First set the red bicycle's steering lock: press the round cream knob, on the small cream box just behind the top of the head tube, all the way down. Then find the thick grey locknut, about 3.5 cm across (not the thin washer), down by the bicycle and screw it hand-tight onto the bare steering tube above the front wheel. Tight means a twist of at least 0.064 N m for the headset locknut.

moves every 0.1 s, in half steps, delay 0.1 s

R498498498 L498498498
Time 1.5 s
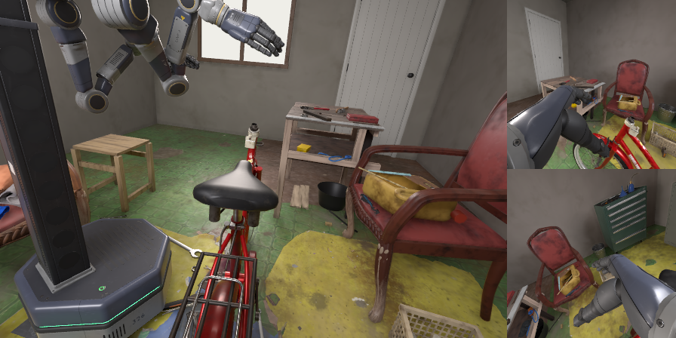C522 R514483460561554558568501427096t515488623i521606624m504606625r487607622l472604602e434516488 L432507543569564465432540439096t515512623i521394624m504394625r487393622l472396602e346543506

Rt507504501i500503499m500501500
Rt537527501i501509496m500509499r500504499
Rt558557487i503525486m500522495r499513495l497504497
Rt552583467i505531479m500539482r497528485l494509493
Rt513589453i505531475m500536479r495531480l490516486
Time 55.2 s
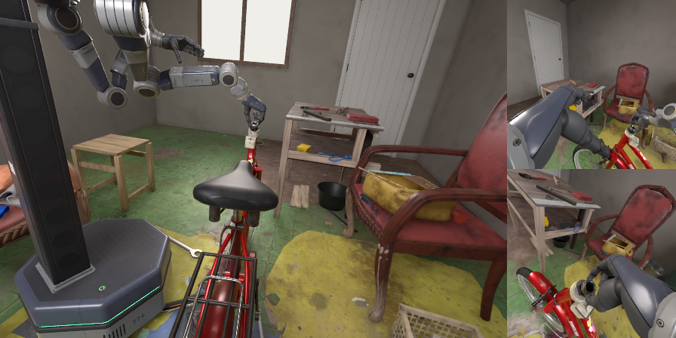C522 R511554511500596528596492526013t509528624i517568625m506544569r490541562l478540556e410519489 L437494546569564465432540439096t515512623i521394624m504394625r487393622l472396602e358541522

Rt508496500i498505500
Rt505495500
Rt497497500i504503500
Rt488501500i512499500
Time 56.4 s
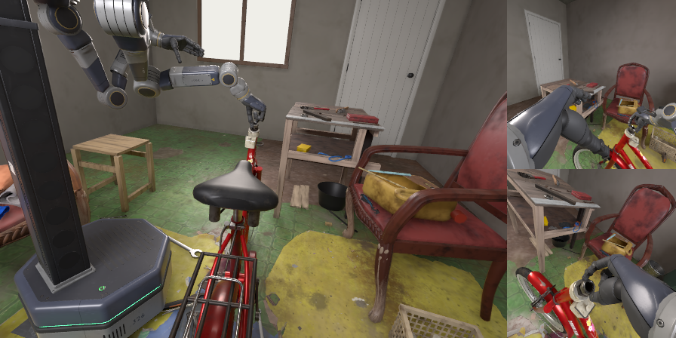C522 R511554511500596528596492526004t500534624i531561625m506544569r490541562l478540556e410519489 L437494546569564465432540439096t515512623i521394624m504394625r487393622l472396602e358541522

Rt516512497i491488495
Rt517513496i492487494
Rt518514495i492487494
Rt519515495i492486494
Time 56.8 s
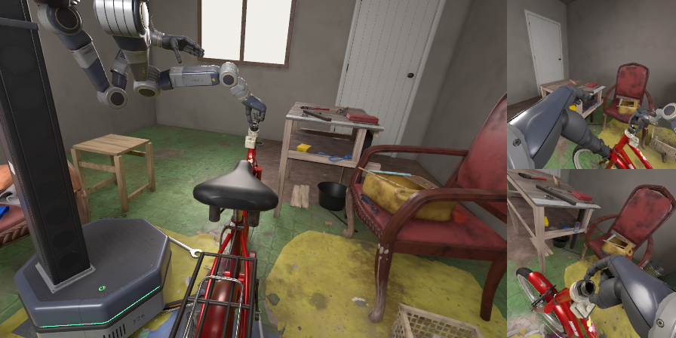C522 R511554511500596528596492526007t500532623i526563625m506544569r490541562l478540556e410519489 L437494546569564465432540439096t515512623i521394624m504394625r487393622l472396602e358541522

Rt520516495
Rt521516496i494485495
Rt518516497i497485496
Rt517508499i496492498
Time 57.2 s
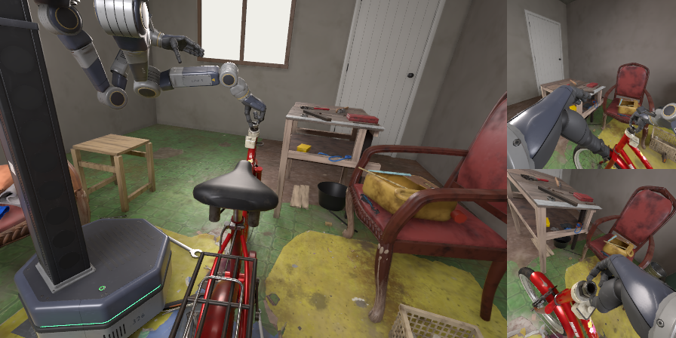C522 R511554512500596528596491528011t499529622i519566625m506544569r490541562l478540556e410519489 L437494546569564465432540439096t515512623i521394624m504394625r487393622l472396602e358541522

Rt518498502i496503500
Rt518493502i495507500
hold
Rt505497500i499503500
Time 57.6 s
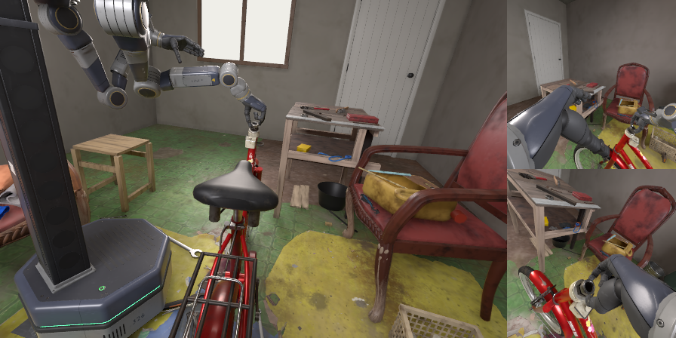C522 R512554511500596528596492526019t514524624i515571626m506544569r490541562l478540556e411519489 L437494545569564465432540439096t515512623i521394624m504394625r487393622l472396602e358541522

R498500500t500499500i501501500
Rt498499500
Rt500499500i500499500
Rt500499500m500499504r500500502l500500501
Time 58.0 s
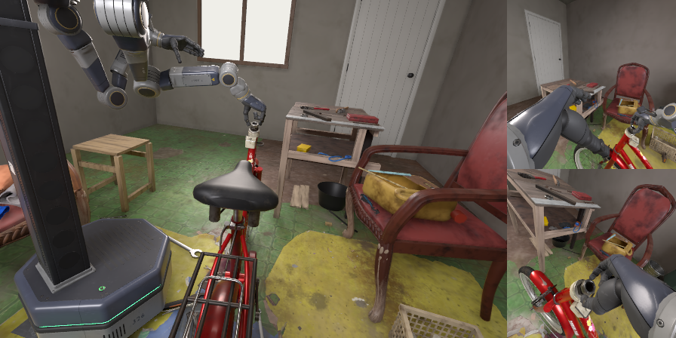C522 R511554511500596528596492526022t515522624i515573626m506544569r490541562l478540556e410519489 L437494546569564465432540439096t515512623i521394624m504394625r487393622l472396602e358541522

Rt500499500m500499505r500499503l500500502
R500498498t499498500i500501500m500500502
R499480494t499490500i500510500m500500502
R497454486t499486500i500513500r500500501l500500501
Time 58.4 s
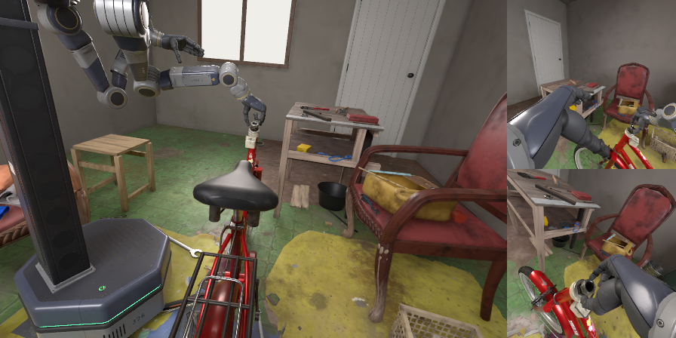C522 R511553511500596528596492526023t515521624i515573626m506543573r490540565l478540558e410519489 L437494546569564465432540439096t515512623i521394624m504394625r487393622l472396602e358541522

R486438479503502492500l501499501e483486507
R466436477506506482500e447498489
R450444480508508475500e417514465
R443458481509508471500e402524443
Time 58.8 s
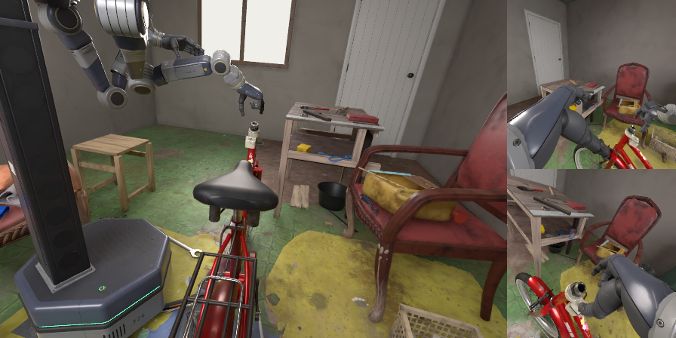C522 R505539506513594531596480522042t515507624i515586626m506543574r490540566l479539559e400518487 L437494546569564465432540439096t515512623i521394624m504394625r487393622l472396602e358541522

R451470486506508472500
R465478489506506480500
R482488494503502490500
R494496497
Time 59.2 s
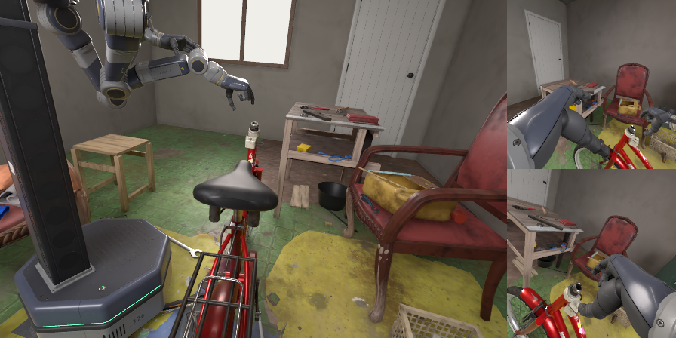C522 R498534504528590534592465516042t515507624i515586626m506543574r491540566l479539559e387521477 L437494546569564465432540439096t515512623i521394624m504394625r487393622l472396602e358541522

R498500498500500500500
hold
R500500498
hold
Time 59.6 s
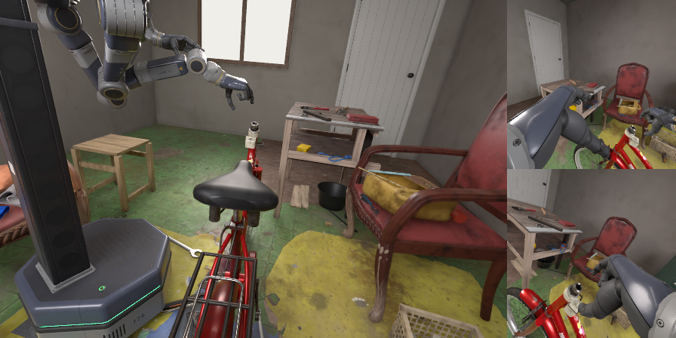C522 R498534504529590534592464516042t515507624i515586626m506543574r491540566l479539559e386521476 L437494546569564465432540439096t515512623i521394624m504394625r487393622l472396602e358541522

hold
hold
hold
hold
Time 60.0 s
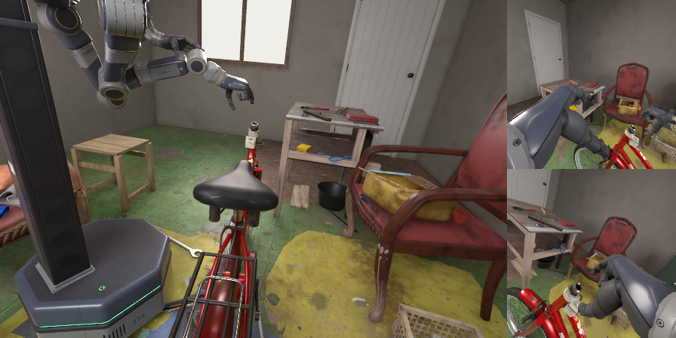C522 R498534504529590534592464517042t515507624i515586626m506543574r491540566l479539559e386521476 L437494546569564465432540439096t515512623i521394624m504394625r487393622l472396602e358541522

done
